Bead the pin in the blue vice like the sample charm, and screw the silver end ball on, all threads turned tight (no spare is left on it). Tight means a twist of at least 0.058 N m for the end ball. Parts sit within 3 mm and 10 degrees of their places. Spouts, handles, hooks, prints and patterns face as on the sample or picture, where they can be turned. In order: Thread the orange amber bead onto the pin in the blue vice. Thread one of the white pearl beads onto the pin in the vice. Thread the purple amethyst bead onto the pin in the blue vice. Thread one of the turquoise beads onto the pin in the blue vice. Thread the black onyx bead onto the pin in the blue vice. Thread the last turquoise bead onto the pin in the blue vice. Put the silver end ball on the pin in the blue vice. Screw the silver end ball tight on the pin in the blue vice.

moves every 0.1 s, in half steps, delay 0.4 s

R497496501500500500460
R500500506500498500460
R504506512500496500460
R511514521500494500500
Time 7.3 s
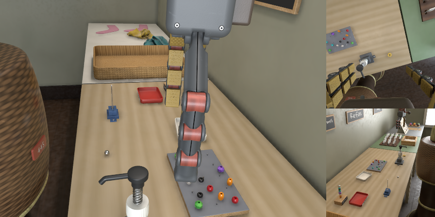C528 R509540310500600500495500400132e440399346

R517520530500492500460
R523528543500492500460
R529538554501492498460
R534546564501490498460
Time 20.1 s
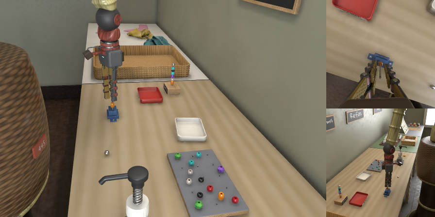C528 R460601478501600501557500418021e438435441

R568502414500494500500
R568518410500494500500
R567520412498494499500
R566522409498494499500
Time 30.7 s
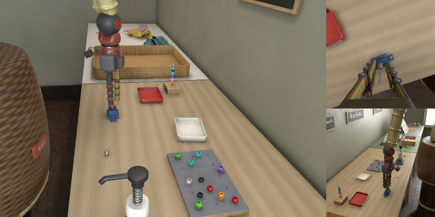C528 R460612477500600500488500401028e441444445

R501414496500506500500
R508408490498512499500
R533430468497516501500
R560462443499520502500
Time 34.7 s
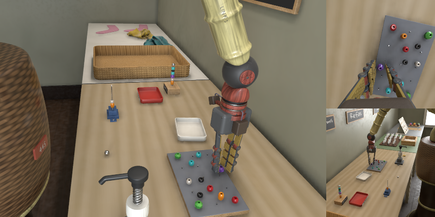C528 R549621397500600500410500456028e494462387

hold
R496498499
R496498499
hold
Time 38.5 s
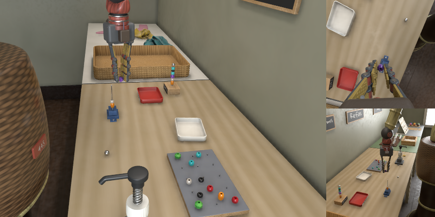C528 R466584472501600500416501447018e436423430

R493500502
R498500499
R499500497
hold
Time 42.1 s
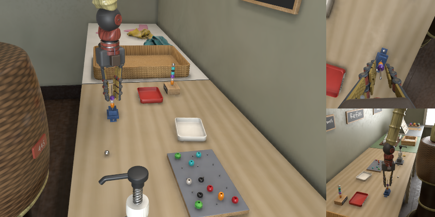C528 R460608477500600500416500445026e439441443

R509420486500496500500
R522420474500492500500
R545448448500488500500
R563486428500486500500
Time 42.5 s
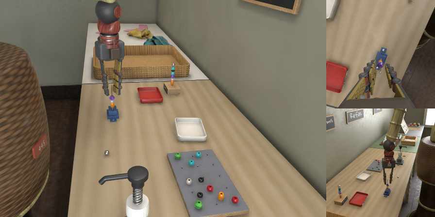C528 R460596477500600500417500445026e437433439

R574512417497486501500
R576520417498486499500
R574522417498484499500
R572524416499484497500
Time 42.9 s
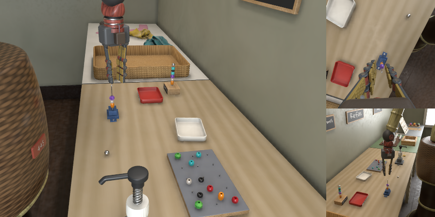C528 R470588466500600501422500438026e440425429

R572524416499484497500
R572526416499484497500
R573524418498484499500
R573524418498486499500
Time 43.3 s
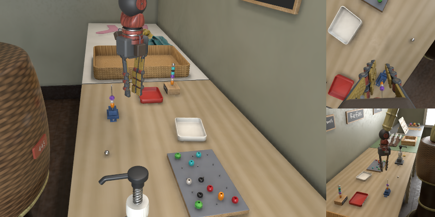C528 R485593451499600500428500430026e452428420

R574526417499486497500
R574526417499484497500
R572524416499484497500
R573524418499484497500
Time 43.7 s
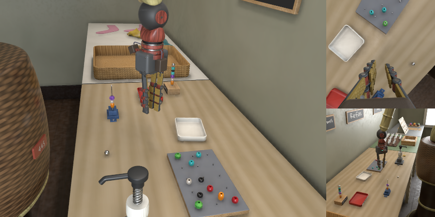C528 R502599432499600500437500422026e465433411

R570526421499484497500
R563530428498484499500
R551534442498484499500
R537536458499486497500
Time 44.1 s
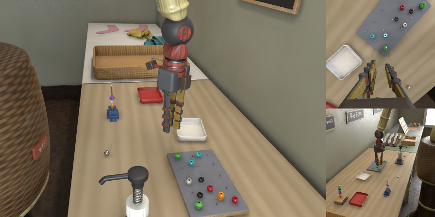C528 R516604417500600501445500416026e475439400

R519532477499488497500
R506524489499490497500
R500512496
hold
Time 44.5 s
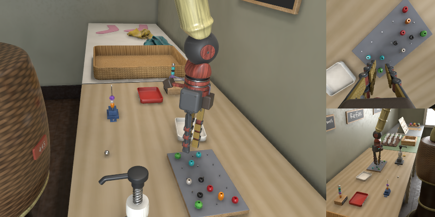C528 R528612404499600500455500411026e484447392

hold
hold
R499504497
R499510497
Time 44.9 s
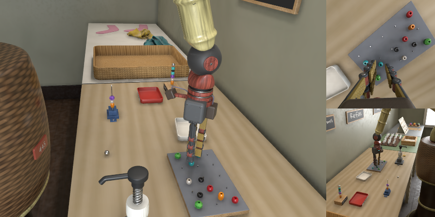C528 R529615403500600500459500409026e485450392

R499518497
R499520497
R497518497
R497510497
R498502499
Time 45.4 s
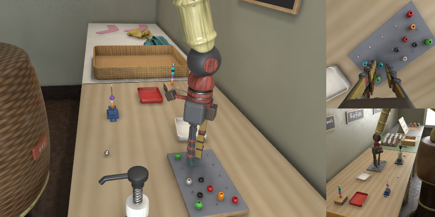C528 R529617403500600500459500409026e486452392

hold
R498496499500500500474
hold
R499498497
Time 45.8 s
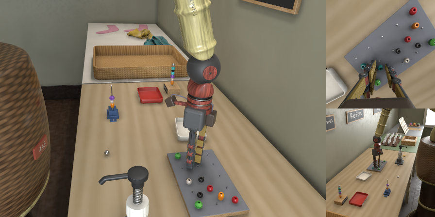C528 R529621403500600500459500409026e487455392

hold
hold
hold
hold
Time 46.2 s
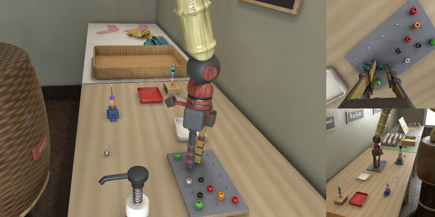C528 R529621403500600500459500409021e487455392

hold
hold
hold
R498486499
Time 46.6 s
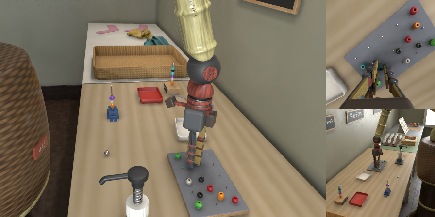C528 R529621403500600500459500409015e487455392

R496476499
R496460499502504501500
R492450504502510501500
R480442518500516500500
R463444535500520500500
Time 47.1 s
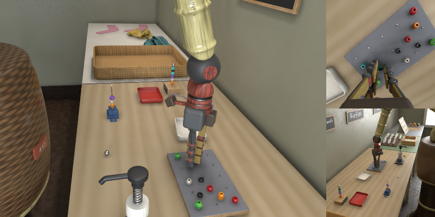C528 R529619403500600500459500409015e487454392

R446452554500522500500
R434462567499522502500
R428466573499520502500
R427466575502520501500
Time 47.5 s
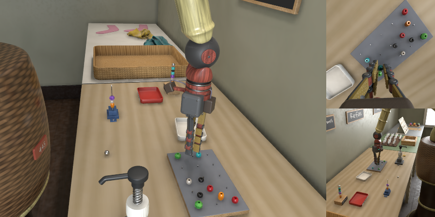C528 R524608408501600500448500415015e481444394

R427466575502522501500
R427466575502522501500
R427466575501522503500
R425468575501522503500
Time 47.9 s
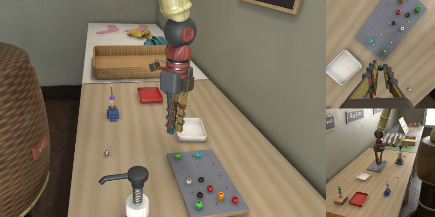C528 R511602422501600499437500422015e471436404

R427466575502522501500
R425466575502520501500
R426466577502520501500
R425468575501522503500
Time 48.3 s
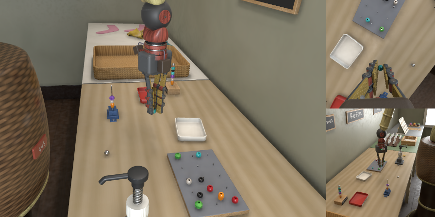C528 R494594440501600499424500435015e460430414

R427470575501522503500
R429472576503522503500
R433478571504522501500
R440484563502522501500
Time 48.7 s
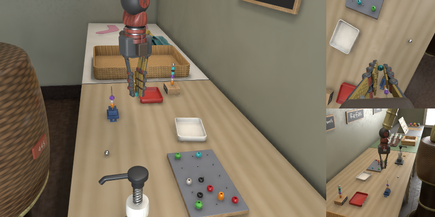C528 R480589455501600499416500446015e447424422

R449490551502520501500
R459492542502520501500
R471496527501518503500
R483496517501514503500
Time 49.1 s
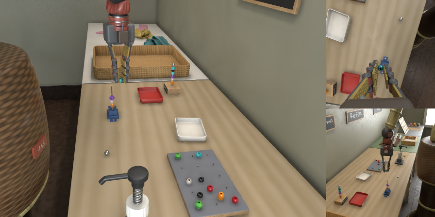C528 R466584469501600500408500461015e437422428

R491500507502508501500
R495502502
hold
R498500499
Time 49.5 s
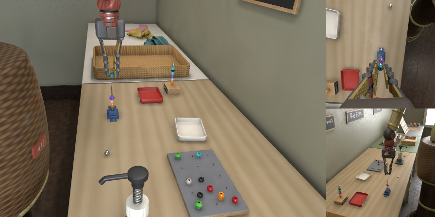C528 R460584476500600500404500473015e434423432

hold
hold
hold
R497508497
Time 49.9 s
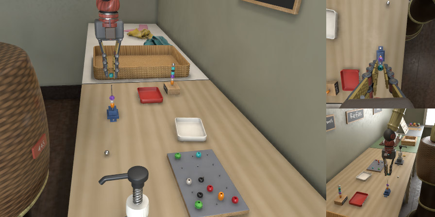C528 R460585477500600500403500474015e433423432

R496522494
R495530496
R497528497
R497522497
R499514497
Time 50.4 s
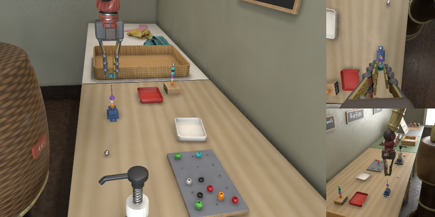C528 R460587477500600500403500474015e434425433

R498508499
R497514497
R497518497
R497522497
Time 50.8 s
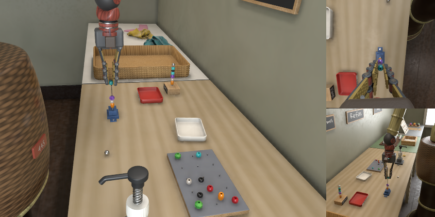C528 R459593477500600500403500474015e435429436

R497530497
R497534497
R497534497
R497526497
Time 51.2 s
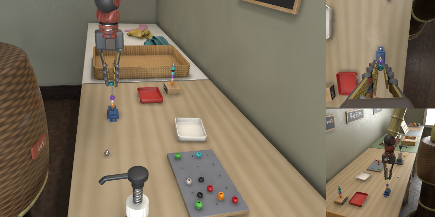C528 R460594477500600501403501474015e436431437

R497516497
R497512497500500500512
R498506499
hold
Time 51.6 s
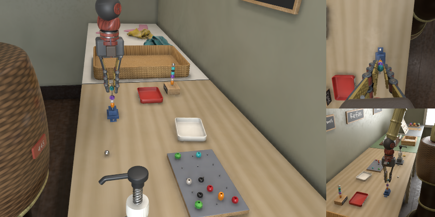C528 R460601477500600500403500474014e438436440

hold
hold
hold
hold
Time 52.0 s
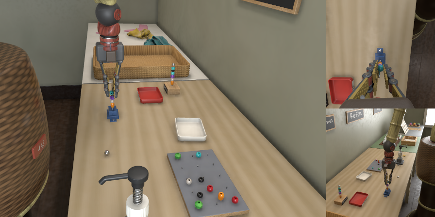C528 R459604477500600500403499474014e438438441

hold
hold
hold
hold
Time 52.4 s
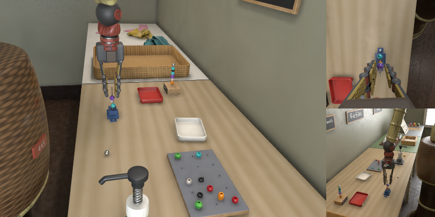C528 R459604477500600500403500474026e438438441

hold
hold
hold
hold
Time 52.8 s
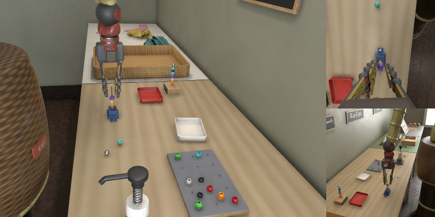C528 R459604477500600500403500474026e438438441

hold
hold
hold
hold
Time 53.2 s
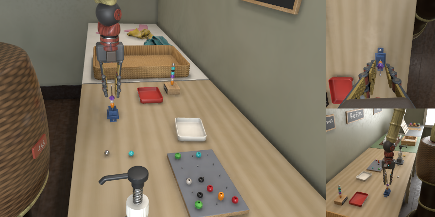C528 R459604477500600500403500474026e438438441

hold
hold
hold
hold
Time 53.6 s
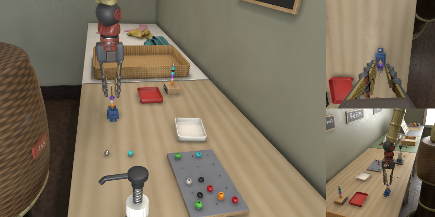C528 R459604477500600500403500474026e438438441

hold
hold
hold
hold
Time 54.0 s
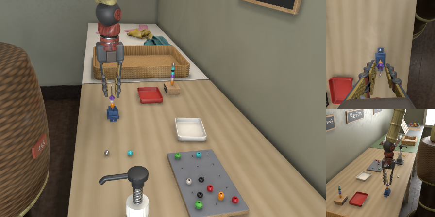C528 R459604477500600500403500474026e438438441

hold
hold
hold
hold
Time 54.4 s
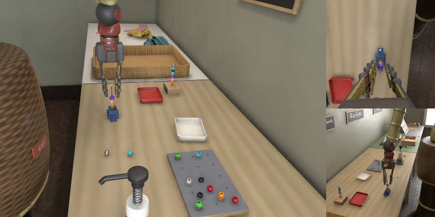C528 R459604477500600500403500474026e438438441

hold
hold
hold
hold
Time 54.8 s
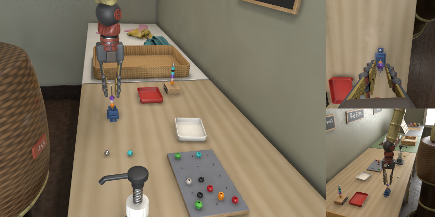C528 R459604477500600500403500474026e438438441

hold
R497484497
R497468497
R498446499501492498500
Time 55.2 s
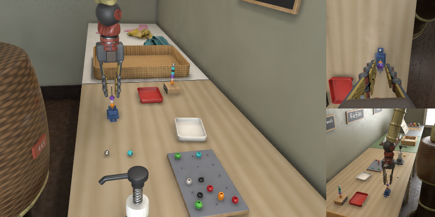C528 R459604477500600500403500474026e438438441

R498436493500484500500
R509434471500478500500
R520446441500474500500
R530476415500470500500
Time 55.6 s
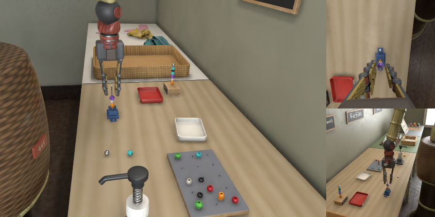C528 R459598477500600500404500472026e437433438

R534508402498470499500
R537532401498470499500
R536542404498470499500
R534546404498470499500
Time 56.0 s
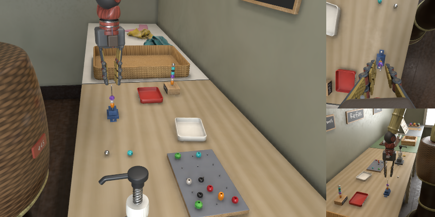C528 R462588469500600501410501457026e437424428

R534546404498470499500
R534546404498470499500
R534548404499470497500
R532550409499470497500
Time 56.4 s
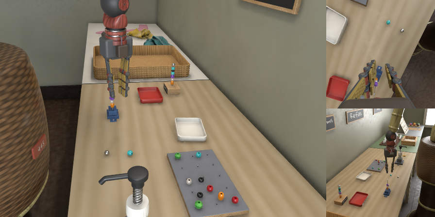C528 R471597446500600501423500436026e448428421

R528550419501470498500
R523548438500470500500
R517544455498472499500e546546485
R507536475499476497500e533536497
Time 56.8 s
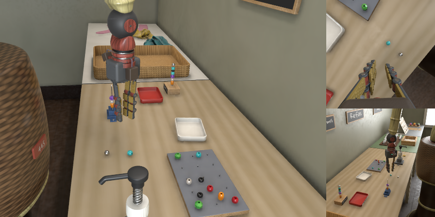C528 R478606428500600500437500423026e460435413

R500526487501480498500
R498514495
Re494508498
R499496497500500500500
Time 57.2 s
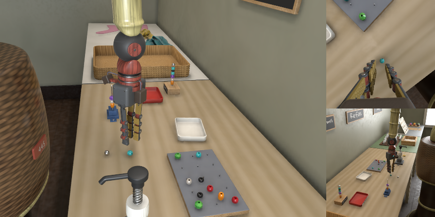C528 R483616417499600500454500411026e469443409

hold
R498498499
hold
hold
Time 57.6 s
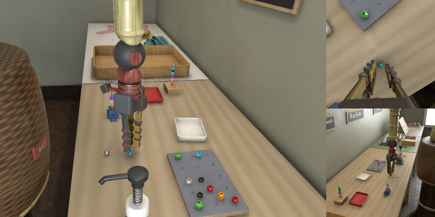C528 R483619416500600500460500408026e470445409

R501496498500508500500
R501496498500518500500
R503496499500528500500
R501498498500534500500
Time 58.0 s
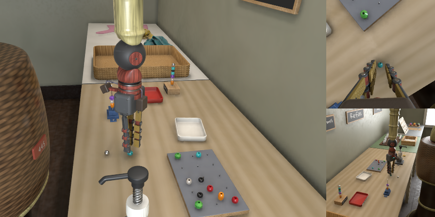C528 R483619416500600500460500408026e470445409

R501496498501538498500
R501496498501538498500
R503496499500538500500
R503498499500536500500
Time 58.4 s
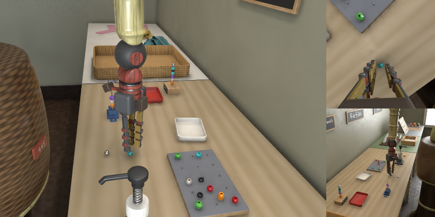C528 R483619416500600500444500417026e471445409

R503498499500536500500
R500496500500536500500
R502496501500538500500
R501496498500538500500
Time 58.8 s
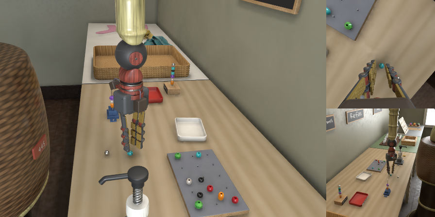C528 R484619416500600500426500433026e473445410

R501496498501536498500
R501498498501536498500
R499498497500536500500
R501498498500536500500
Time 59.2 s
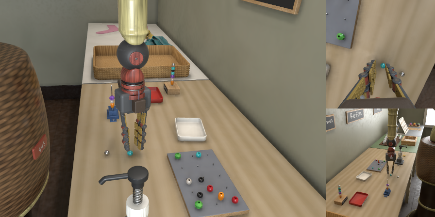C528 R485619416500600500410500456026e475445411

R503498499502536501500
R501498498502538501500
R499496497500538500500e504504501
R499498497500536500500
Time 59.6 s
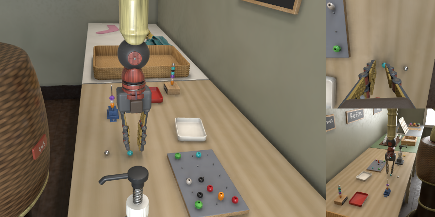C528 R486618416500600499401500485026e476445411

R501500498500532500500
R501502498500524500500
R501506498501512498500
R499510497
